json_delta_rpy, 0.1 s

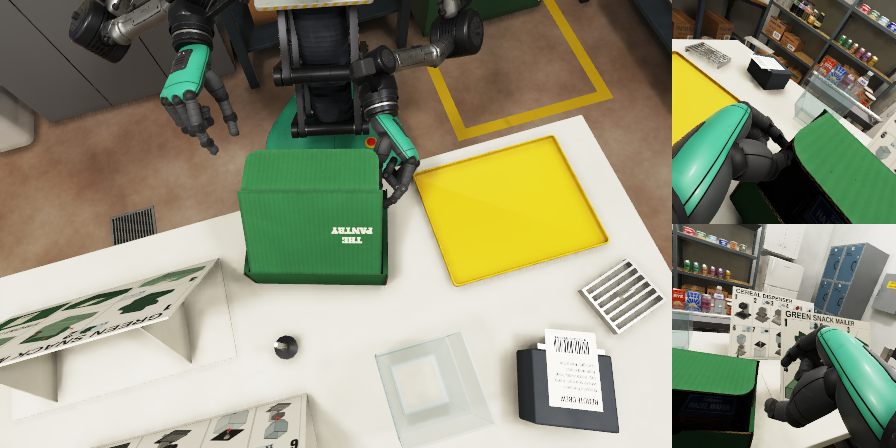R 542 -115 1086, 58 29 -76, 81 -32 50, 28, tips 15 17 125, 15 77 126, 6 43 74, -10 40 66, -21 39 60. L 610 126 987, 79 -45 -42, -49 -87 0, 0, tips 15 -49 122, 15 -66 125, 6 -45 63, -10 -43 56, -22 -41 51. Base. Camera 886 104 1635, -33 -7 -94, 1 100 -8

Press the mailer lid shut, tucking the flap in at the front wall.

{"right": {"position": {"x": 3.1, "y": 6.1, "z": 6.2}, "rotation": {"roll": -3.1, "pitch": 2.2, "yaw": 2.9}, "grip": 0.33, "thumb": {"thumb_x": -0.1, "thumb_y": -1.4, "thumb_z": 0.0}}}
